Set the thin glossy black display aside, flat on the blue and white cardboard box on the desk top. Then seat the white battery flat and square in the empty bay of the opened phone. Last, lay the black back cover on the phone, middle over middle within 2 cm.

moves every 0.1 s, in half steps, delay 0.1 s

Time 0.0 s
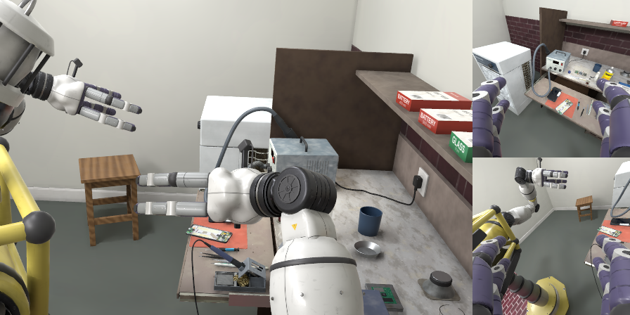C522 R480625492433538563574534558202t529383735i529616735m471616735r471384735e538678358 L410616632582538542548494412201t529617735i529383734m471383734r471617734e271668638

hold
R500496500 L500496500
R500486500e498496511 L500486500e504490501
R500472500e496488517 L500472500e509478501
R500458500e497474519 L500458500e506464502
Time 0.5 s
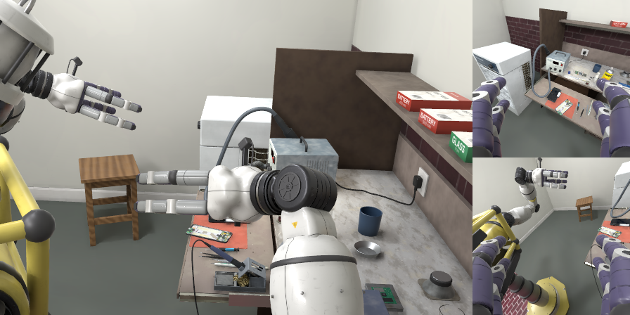C522 R481621492433538564574534558202t529383735i529616735m471616735r471384735e537677359 L410613632582538542548494412201t529617735i529383734m471383734r471617734e271666638

R498450499e498464521 L500450500e501448503
R500446500e499460519 L500446500e499442502
R500452500e498460513 L498452499e502452501
R499458502e497464508 L500458500e504464501
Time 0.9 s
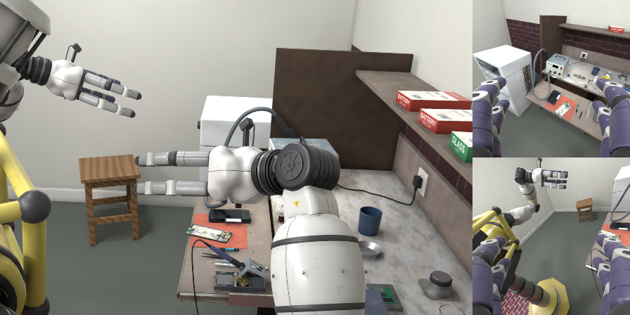C522 R480611492433538563574534558202t529383735i529616735m471616735r471384735e537669363 L410602632582538543548494413201t529617735i529383734m471383734r471617734e271654639

R499458502e497464508 L502456501e504464501
R500456500e497462508 L502456501e504462501
R501454498e498460506 L498454499e504460501
R500460500e498464506 L498460499e504464501
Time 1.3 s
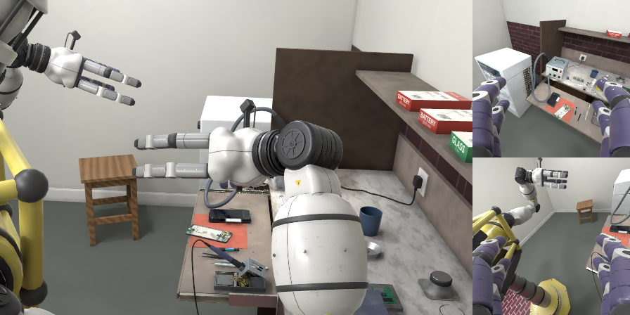C522 R480602492433538563574534558202t529383735i529616735m471616735r471384735e537661364 L410593632582538542548494412201t529617735i529383734m471383734r471617734e272646639

R499462502e498466506 L500462500e504464501
R500462500e498468506 L502464501e504466501
R500464500e498468506 L500464500e504468501
R500466500e497470508 L500464500e504468501
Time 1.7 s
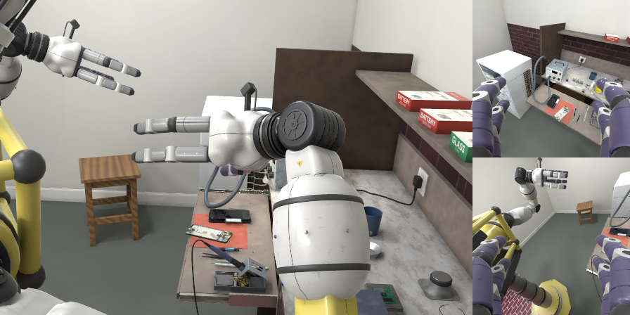C522 R481593492433538563574534558202t529383735i529616735m471616735r471384735e536654366 L410585632582538542548494412201t529617735i529383734m471383734r471617734e273639639

R500472500e494476506 L500470500e508478498
R500482500e493486503 L500482500e509492497
hold
hold
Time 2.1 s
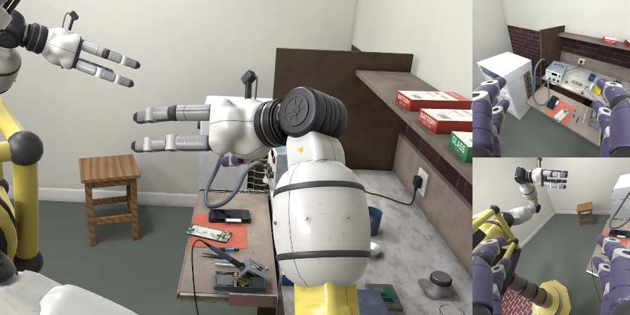C522 R480590492433538563574534558202t529383735i529616735m471616735r471384735e535650366 L410581632582538542548494412201t529617735i529383734m471383734r471617734e274636638

hold
L500498500
Lt500499500i500501500m500501500r500499500
R500500500 L505504511497502501500t500488500i500512500m500512500r500488500
